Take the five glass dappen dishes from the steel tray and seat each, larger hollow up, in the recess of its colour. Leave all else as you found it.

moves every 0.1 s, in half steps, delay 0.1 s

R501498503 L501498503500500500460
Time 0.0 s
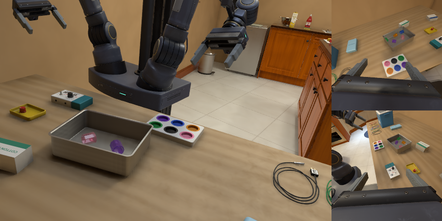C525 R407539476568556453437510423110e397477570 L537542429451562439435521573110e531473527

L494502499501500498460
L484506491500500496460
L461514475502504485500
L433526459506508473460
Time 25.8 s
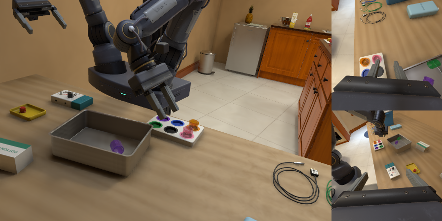C525 R407539475568556453437511423110e397477570 L511573404554579471434518427040e528488470

L435498456551522548500e504558437
L434500455548522549500
L431500451545522551500
L435506453536520546500
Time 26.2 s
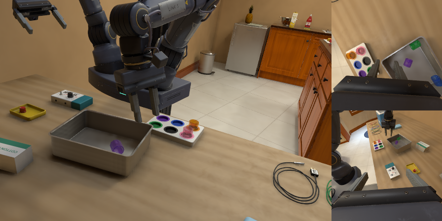C525 R407539475568556453437510423110e397477570 L497572394519598501417516446040e528500457

L437508457530516540500
L452514470521512528500
L473520487510506515500
L489516498503502506500
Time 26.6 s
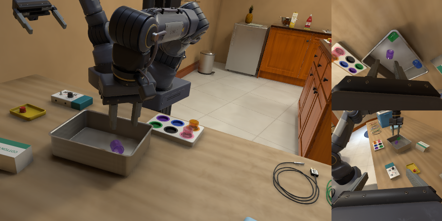C525 R407539475568556453437511423110e397477570 L484574384491597523409502459040e520519443

L497508501
hold
hold
hold
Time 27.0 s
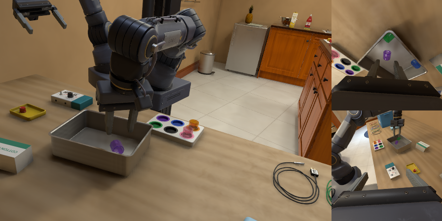C525 R407539475568556453437510423110e397477570 L483577384489596525408499460040e519522442

L500508504
L499520506
L499542506
L498558508498500499500
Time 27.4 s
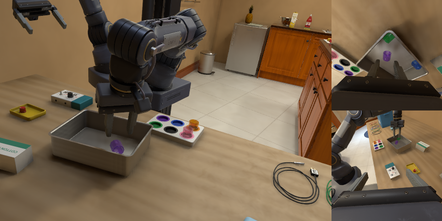C525 R407539475568556453437511423110e397477570 L482579384489596524408500460040e520522442

L498554508
L499540506
L500522504
L500510504
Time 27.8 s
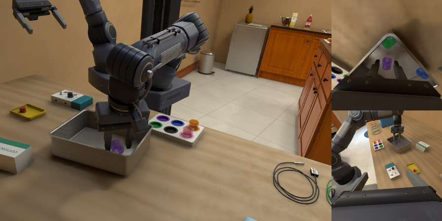C525 R407539475568556453437511423110e397477570 L482590385489597524408500460040e522524441

hold
hold
L499498502
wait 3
L501498503500500500483
hold
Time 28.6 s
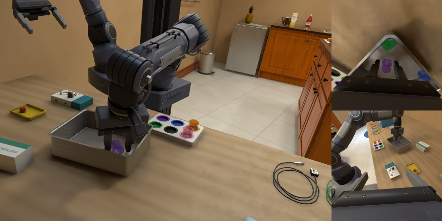C525 R407539475568556453437511423110e397477570 L482592385489597524408500460040e522524441

hold
hold
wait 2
L499494502
L499486502
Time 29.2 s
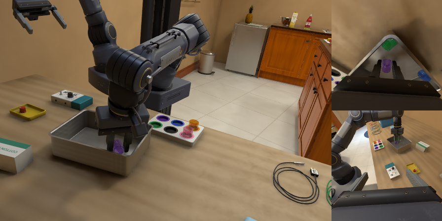C525 R407539475568556453437511423110e397477570 L482592385489597524408500460029e522524441

L501464503498498496500
L502436504493496489500
L509422517483492477500
L523424536474488462500e511412550
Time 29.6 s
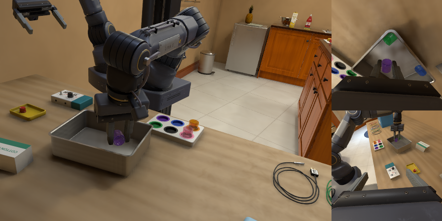C525 R407539475568556453437511423110e397477570 L482582385494598520410503458029e521520443

L537438556466484455500
L543458566461482452500
L543478569458482453500
L542490568455484453500
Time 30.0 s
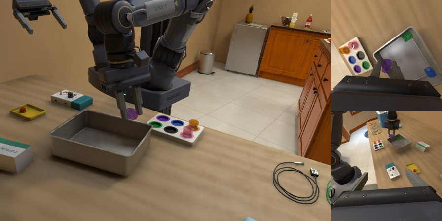C525 R407539476568556453437511423110e397477570 L490572397526596495419519444029e524500456

L542496568453484454500
L542500568452484456500
L542504568449486457500
L542508571447488460500e471496502
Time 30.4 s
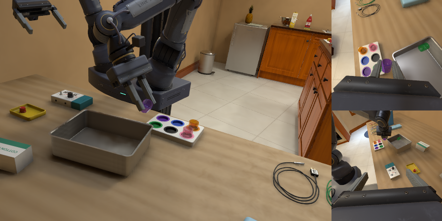C525 R407539475568556453437511423110e397477570 L499571411557576468433520428029e522488468

L543514573448490463500e465508485
L546518577447492465500e451522469
L539528569452496470500
L529542554463498476500
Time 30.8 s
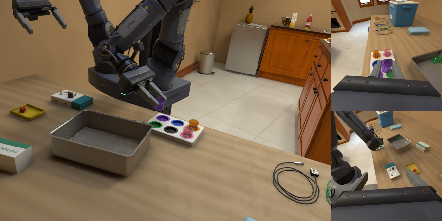C525 R407539475568556453437511423110e397477570 L508575426575541449441507419029e514489466

L519544534477498484500e429548455
L510532515490498494500e450528478
L501514505e477508496
L501506503
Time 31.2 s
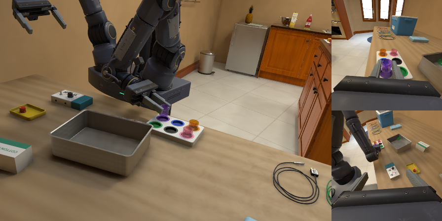C525 R407539475568556453437511423110e397477570 L511582432579526444442500418029e501498458

hold
hold
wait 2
L502502501
L502504501
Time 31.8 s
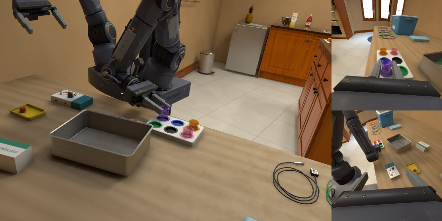C525 R407539476568556453437511423110e397477570 L511583432579526445443500418029e500498458

L501508503
L499510502
L499510502
L502510501
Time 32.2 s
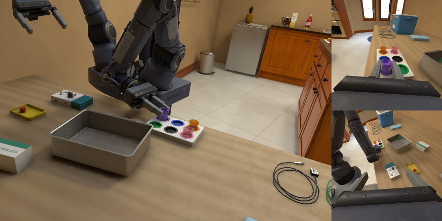C525 R407539475568556453437511423110e397477570 L511585432579526445443500418029e499500457

L502510501
L502510501
L501510503
L501510503
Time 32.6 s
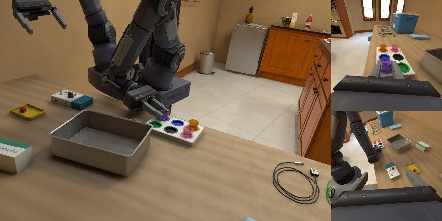C525 R407539475568556453437511423110e397477570 L511587432579526445443500418029e498501455

L501510503
L502500501
hold
hold
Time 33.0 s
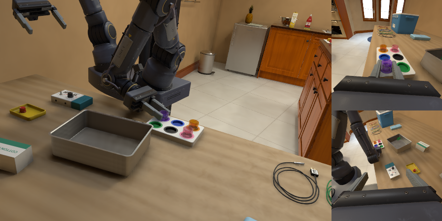C525 R407539475568556453437511423110e397477570 L511587432579526445443500418029e497502455

hold
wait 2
L499500502500500500511
hold
hold
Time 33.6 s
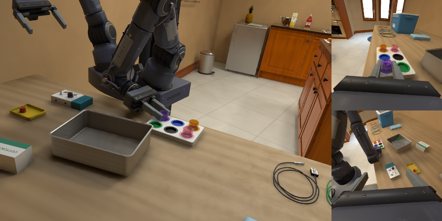C525 R407539475568556453437511423110e397477570 L511587432579525444443500418029e497502455

L501500503
L501498503
hold
L499494502
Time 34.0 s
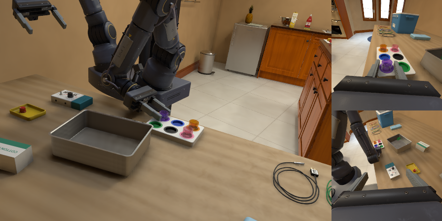C525 R407539475568556453437511423110e397477570 L511588432579526445443500418040e497502455

L494484506
L483468506502502508500
L465446501509502521500
L447440488512500535500
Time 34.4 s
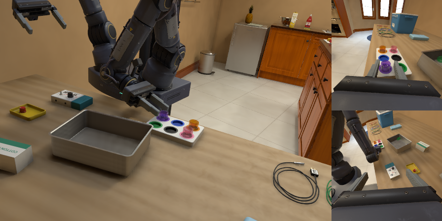C525 R407539475568556453437511423110e397477570 L508583433577530444442499419040e499498458

L434454467516500548500
L431474451521500556500
L432482445523498560500
L435488444524496558500
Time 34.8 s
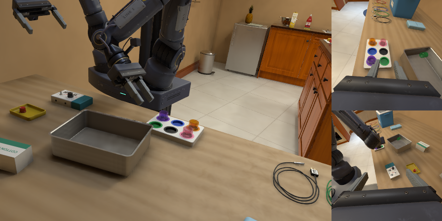C525 R407539476568556453437511423110e397477570 L494574425560563451445489417040e513486470

L437494445526496559500
L440496445528496560500
L441498446528494560500e531520479
L442498444529492558500
